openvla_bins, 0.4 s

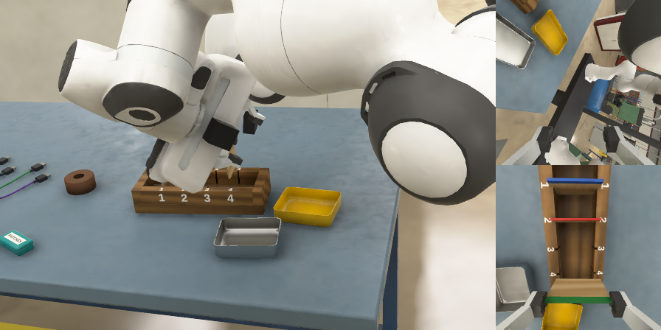R -37 -32 1278, -3 85 52, 18 -51 84, 69. L -6 -38 984, 78 30 55, 45 -88 -16, 57. Camera 665, -10 -89 -45

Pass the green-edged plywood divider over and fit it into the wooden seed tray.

130 140 133 128 130 129 190 128 128 128 128 128 128 181
